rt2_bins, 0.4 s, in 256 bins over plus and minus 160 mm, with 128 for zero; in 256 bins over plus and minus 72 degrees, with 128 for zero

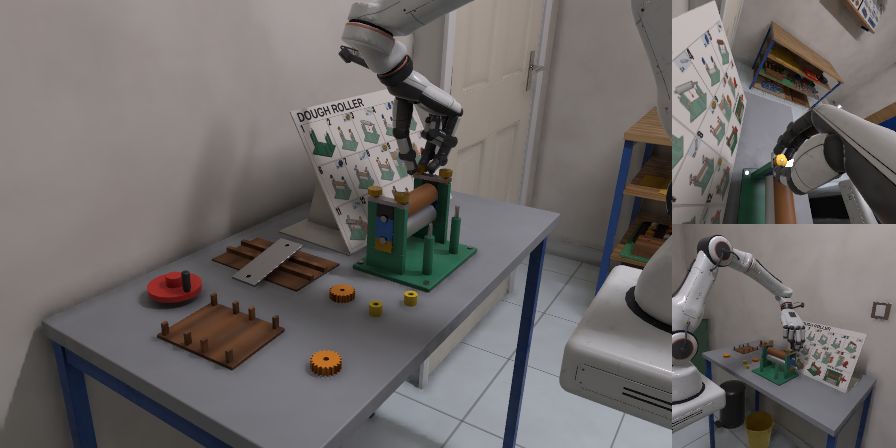R 568 -132 167, 0 -1 -100, -45 -89 0, 17, tips 18 48 176, 34 85 178, 9 87 178, -14 61 79, -31 59 72. Base. Camera 51 882 496, 54 -76 -38, -81 -58 1

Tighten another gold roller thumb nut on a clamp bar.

0 128 128 128 128 128 128 203 129 122 128 128 133 128 128 132 128 128 127 131 128 127 130 128 128 128
